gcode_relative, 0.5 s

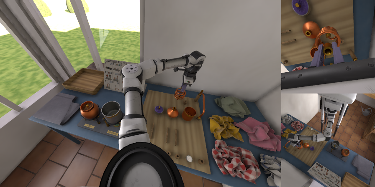R 739 -284 231, 0 0 -100, 97 -25 0, 22. Base. Camera 250 2 701, 68 2 -74, 3 -100 0

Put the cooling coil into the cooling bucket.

G91 G1 X-39.1 Y104.7 Z40.8 A0.0 B0.0 C0.0 S0.0
